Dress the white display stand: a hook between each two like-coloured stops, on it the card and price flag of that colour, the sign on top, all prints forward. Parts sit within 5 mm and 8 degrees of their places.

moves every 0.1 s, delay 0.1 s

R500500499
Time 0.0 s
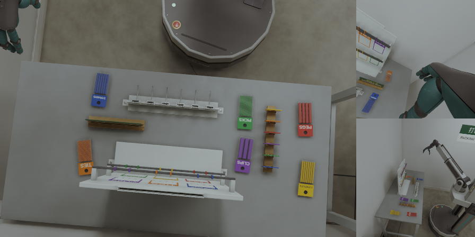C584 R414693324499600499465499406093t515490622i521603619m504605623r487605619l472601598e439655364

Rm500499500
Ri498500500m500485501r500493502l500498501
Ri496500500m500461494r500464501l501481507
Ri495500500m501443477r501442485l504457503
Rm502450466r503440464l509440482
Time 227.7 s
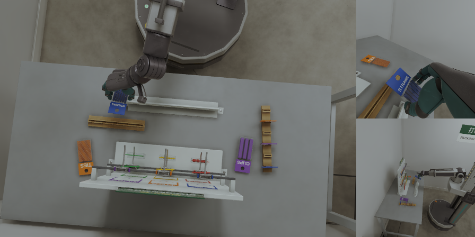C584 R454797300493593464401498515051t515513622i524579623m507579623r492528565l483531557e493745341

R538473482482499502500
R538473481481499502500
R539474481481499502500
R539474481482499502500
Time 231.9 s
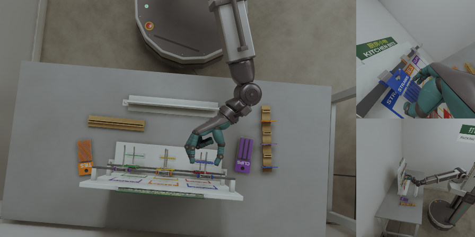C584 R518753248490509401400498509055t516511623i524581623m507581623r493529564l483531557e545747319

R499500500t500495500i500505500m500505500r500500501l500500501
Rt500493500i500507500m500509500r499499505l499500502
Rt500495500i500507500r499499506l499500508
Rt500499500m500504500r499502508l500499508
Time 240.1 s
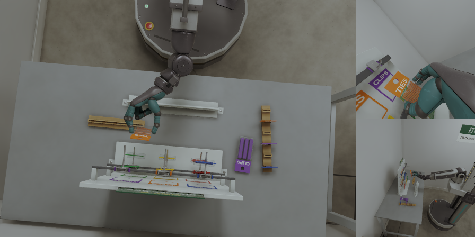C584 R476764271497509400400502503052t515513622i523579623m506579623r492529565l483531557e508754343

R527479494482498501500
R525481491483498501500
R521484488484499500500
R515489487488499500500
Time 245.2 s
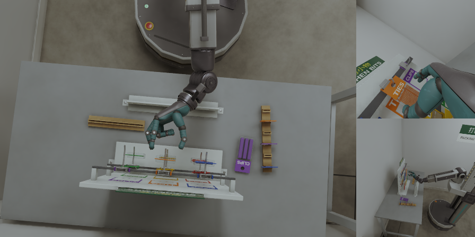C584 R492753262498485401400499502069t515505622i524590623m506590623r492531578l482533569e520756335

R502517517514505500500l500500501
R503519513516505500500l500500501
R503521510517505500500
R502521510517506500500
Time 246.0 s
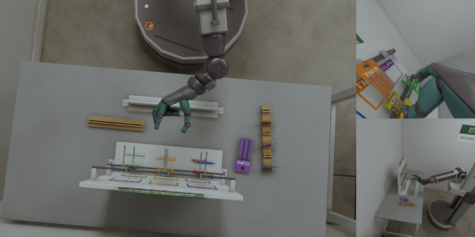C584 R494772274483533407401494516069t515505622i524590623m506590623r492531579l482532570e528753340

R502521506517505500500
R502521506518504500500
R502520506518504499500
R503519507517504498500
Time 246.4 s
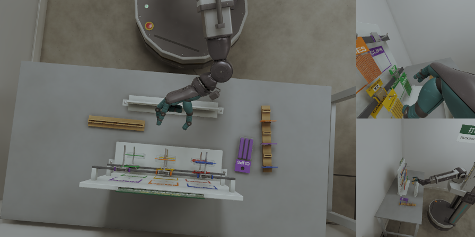C584 R496782277477556420403490521069t515505622i524590623m506590623r492531579l482532570e531753337

R504519507517504498500
R503519507518504499500
R504520507518503499500
R506520507517502498500
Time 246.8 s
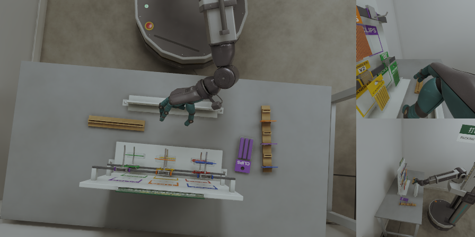C584 R498792281475575439404486523069t515505622i524590623m506590623r492531579l482532570e534753331

R507518508516501497500
R508515508514500496500
R506510506510500497500
R504506504506499498500
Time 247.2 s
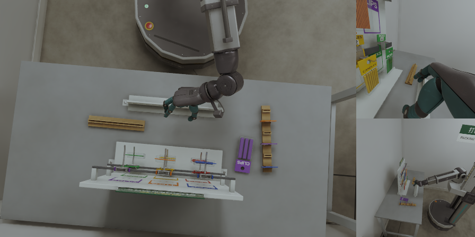C584 R502800286478588457403486521069t515505622i524590623m506590623r492531579l482532570e536754328

hold
R499500501501500499500
R499500500
hold
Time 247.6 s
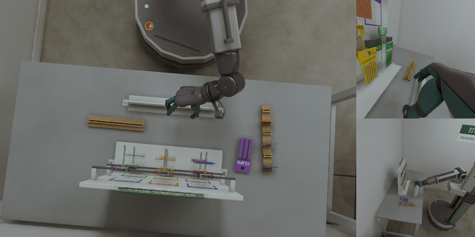C584 R503801287479589461403486520069t515505622i524590623m506590623r492531579l482532570e536754328

hold
hold
B501503500
B502510500
B504522500
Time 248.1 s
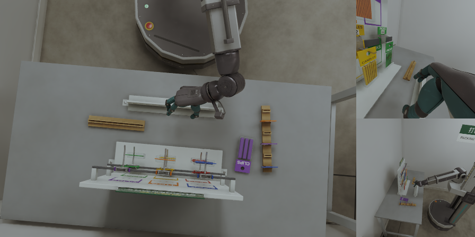C584 R503801286479590461403487520069t515505622i524590623m506590623r492531579l482532570e537754327

B507533500
B510543500
B511551500
B512557501
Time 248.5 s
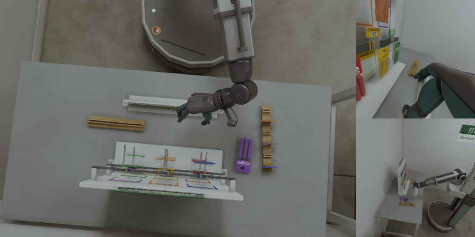C584 R517801278479590461403487520069t515505622i524590623m506590623r492531579l482532570e553754317

B513561501
B514563500
B514562500
B513560500
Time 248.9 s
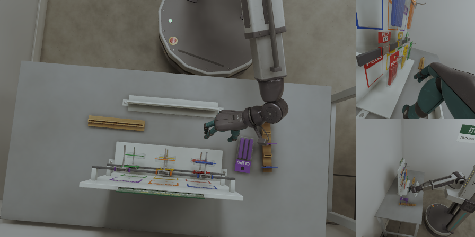C584 R541801263479590461403486520069t515505622i524590623m506590623r492531579l482532570e577754302

B512555500
B510548500
B508539500
R498499501500500500500 B506530500
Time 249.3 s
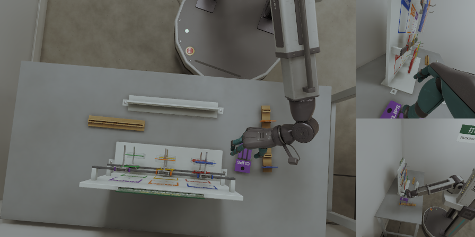C584 R559801251479590461403486520069t515505622i524590623m506590623r492531579l482532570e592754292

B504519500
hold
hold
hold
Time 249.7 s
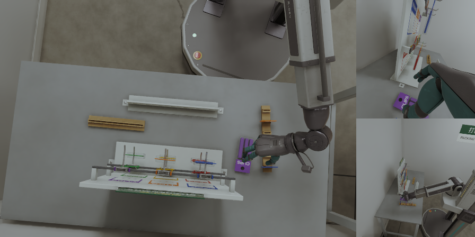C584 R567801247479590461403486520069t515505622i524590623m506590623r492531579l482532570e600754288

R500500499
hold
hold
hold
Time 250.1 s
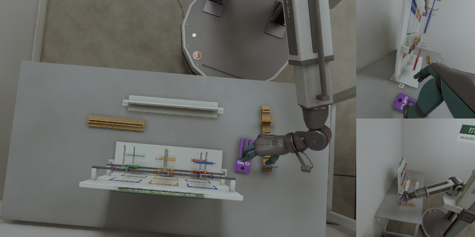C584 R567801247479590461403486520069t515505622i524590623m506590623r492531579l482532570e600754288

R497502500502500499500
R496505501504500498500
R495508502508500495500
R493511502511500492500
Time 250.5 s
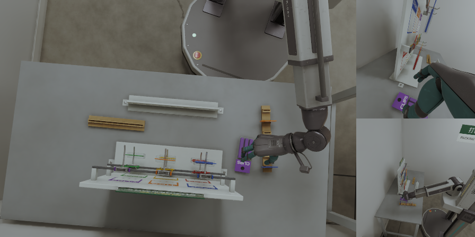C584 R566802247481592465403488520069t515505622i524590623m506590623r492531579l482532570e598754286

R491513502513500491500
R491513503515500490500
R492513503515499489500
R492513503515499489500
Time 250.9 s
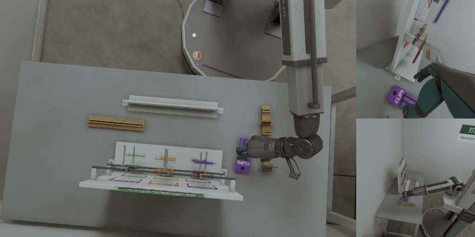C584 R563807249493598482402496518069t515505622i524590623m506590623r492531579l482532570e592753281

R492514503514499490500
R493514503512499491500
R494513502508500494500
R496511501505500497500
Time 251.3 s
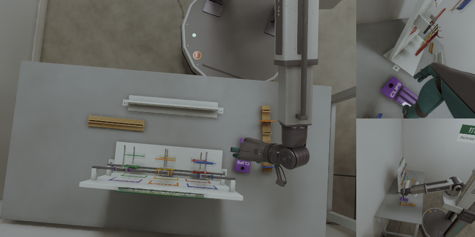C584 R561814251510599504402509517069t515505622i524590623m506590623r492531579l482532570e583756272

R498506500
R499502500500500499500
hold
R499500500500500500500
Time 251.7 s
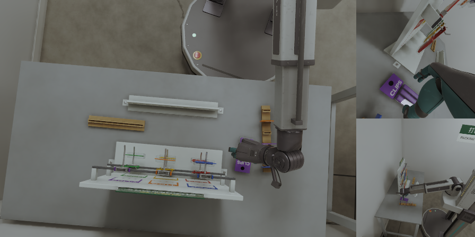C584 R561817252512599506402511517069t515505622i524590623m506590623r492531579l482532570e582757271

hold
R500504499
R501510500
R501513500
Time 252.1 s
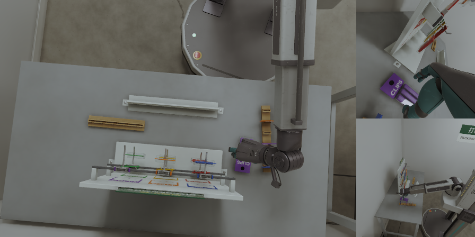C584 R561819252512599506402510517069t515505622i524590623m506590623r492531579l482532570e582759271

R501513500
R500512499
R499511499t500502500i500499500m500498500
R499511500t500505500i500496500m500495500
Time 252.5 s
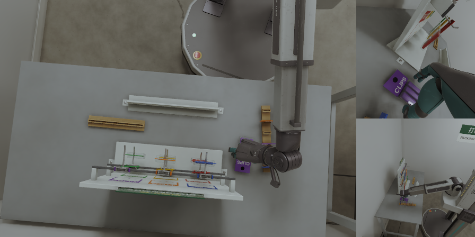C584 R562824251512599506402510517069t515506622i524589623m506590623r492531579l482532570e583764271

R499509500i500495500
Ri500494500m500495500
R499501500t500502500i500494500m500495500
R499501500i500494500m500495500
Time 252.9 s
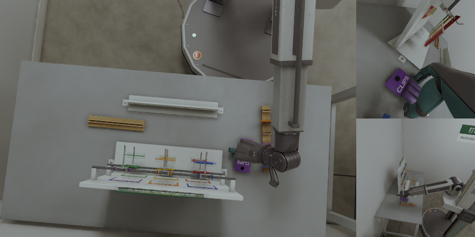C584 R561827252511599506402510517058t515510622i524584623m506583623r492531579l482532570e583766271

Rt500502500i500494500m500495500
Rt499503500i500494500m500494500
Rt499499499i500494500m500500499
Rt500501499i500499500m500499499
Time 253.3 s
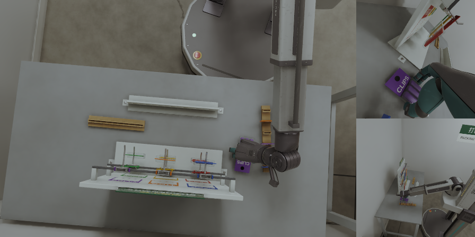C584 R561827252511599506402510517054t515510622i524579623m506579623r492531579l482532570e583766271

Rt501507499i500498500m500497499r500500498l501500499
Rt501513499i500496500m500494499r500499496l501499497
Rt501514499i499494500m500493499l502499496
R499500499i499493500m500492499r500499496l502499496
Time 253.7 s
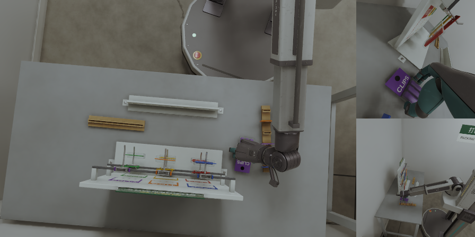C584 R562827252511599506402510517052t515512622i524580623m506579623r492530576l482531567e583766271

R499495500t500512498r500499496l502499496
R498488500r500499496l501499496
R496480502499500501500r500499496l501499496
R493473506497501502500r500499496l501500497
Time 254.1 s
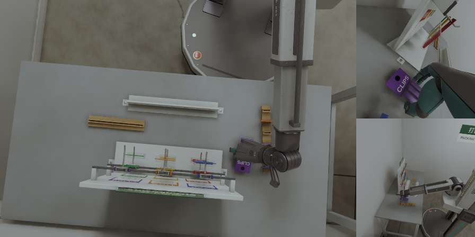C584 R561822252511599506402510517052t516513622i523580623m506579623r492529572l484530562e583761272

R487465512494502504500r500499496l500500497
R481459516491503507500r500499496
R476458519489504509500
R472460521487504509500r500500496l500501498
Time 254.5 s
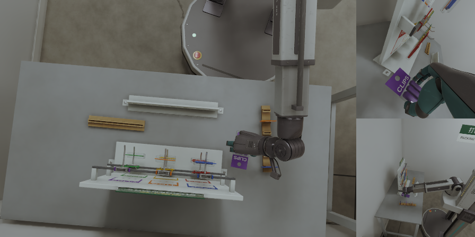C584 R553805258501600493402503521052t516513622i523580623m506579623r492528568l483530559e580748284

R467463520486504510500
R464467518486505510500
R461472515486506510500r500500497
R457478512486506511500
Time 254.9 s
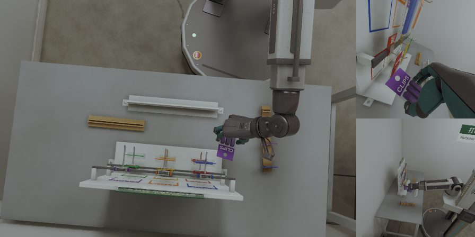C584 R537790266486595472404494528052t516513622i523580623m506579623r492528565l483531557e573740299

R454485508485505511500
R452490504485504511500
R451494502485504511500
R450498501485503511500
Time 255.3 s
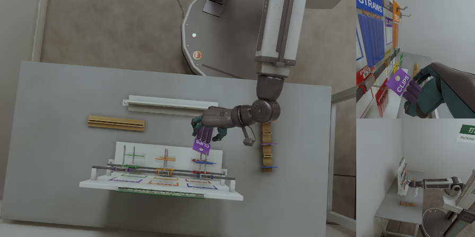C584 R516784268469583453408486537052t515513622i523580623m506579623r492528564l483531557e562742308

R452502501484501511500
R455504501483499510500
R460504502483497508500
R463504502483496507500
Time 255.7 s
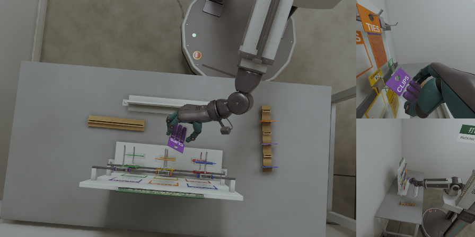C584 R496784268459564435410483540052t515513622i523580623m506579623r492528564l483531557e550751314

R468502502484494506500
R471500502484493505500
R474496502484492504500
R477493502485491504500
